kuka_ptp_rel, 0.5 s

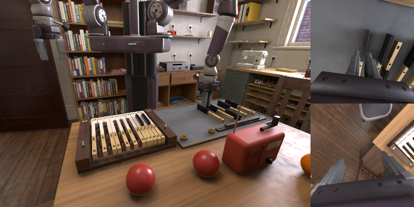R joints 6 14 22 123 0 21 -6, 347 -220 296, 0 0 -100, 0 100 0, 94. L joints 82 53 37 100 -2 -10 -42, 98 457 63, 0 0 -100, -62 78 -1, 17. Torso joints 826. Base. Camera 861 391 341, -90 -25 -36, -27 96 1

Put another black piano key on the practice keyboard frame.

R: PTP_REL {A1 0.09, A2 0.01, A3 0.01, A4 0.00, A5 0.06, A6 -0.03, A7 -0.14}
L: PTP_REL {A1 0.25, A2 3.99, A3 -0.07, A4 -3.68, A5 0.05, A6 -0.26, A7 -0.30}
